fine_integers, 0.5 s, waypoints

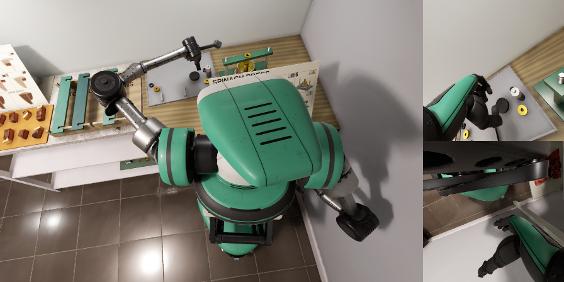R 37 -255 725, -67 -58 -46, 40 23 -89, 96, tips 15 -12 123, 21 106 124, 4 106 125, -13 107 122, -28 104 102. L 557 200 991, 1 0 -100, -97 -25 -1, 17, tips 17 -25 105, 17 -70 106, 6 -44 72, -10 -40 64, -21 -39 58. Base. Camera -177 43 1778, 39 9 -91, 4 -100 -8
3677,-25516,72519,-10862,-21297,13559,9600,1497,-1203,12307,2110,10566,12423,396,10634,12532,-1254,10670,12162,-2815,10437,10222,55712,20002,99078,-24823,19166,-95,1667,1659,-2523,10542,1703,-7025,10625,589,-4356,7169,-973,-4019,6376,-2132,-3920,5768,0,0,0

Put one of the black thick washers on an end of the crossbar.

3668,-25503,72529,-10862,-21295,13569,9600,1492,-1201,12307,2112,10562,12425,393,10631,12533,-1256,10666,12164,-2816,10434,10224,53663,39349,94685,-23919,20398,26,2004,1659,-2223,10643,1703,-7125,10725,589,-4356,7469,-976,-4024,6564,-2106,-3918,5947,-5,-36,-4
